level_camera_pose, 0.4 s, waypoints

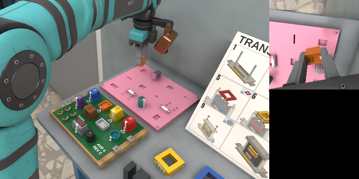R 41 464 742, 0 100 0, 45 0 89, 27. Camera 541, 2 63 77, 100 -4 0
R510616436500600500545500589027

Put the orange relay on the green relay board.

R501615419500600500457500590000
